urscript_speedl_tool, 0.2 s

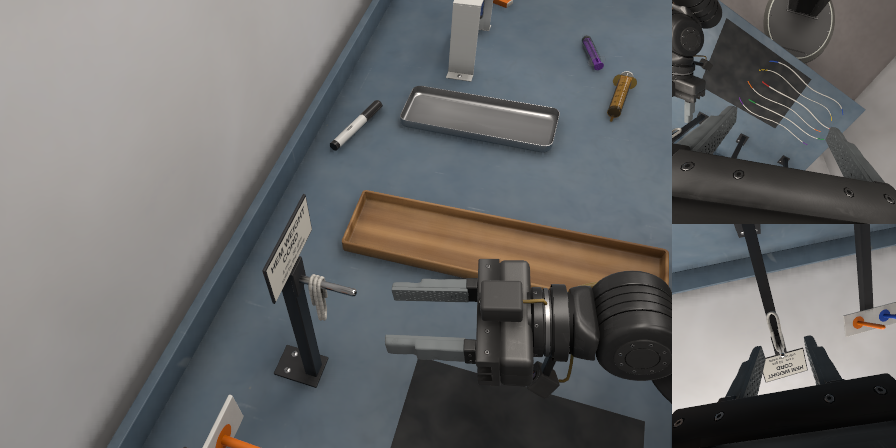R 21 509 299, -98 14 17, -17 0 -99, 49. L 157 312 30, 0 100 0, 0 0 -100, 110. Camera 1563, -7 77 64, 100 9 0

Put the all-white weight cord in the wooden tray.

speedl(in_tool([-0.003, -0.007, 0.022, 0.04, 0.00, 0.01]), a=5) # right
rq_move(148) # right
speedl(in_tool([0.000, 0.000, 0.000, 0.00, 0.00, 0.00]), a=5) # left
rq_move(0) # left
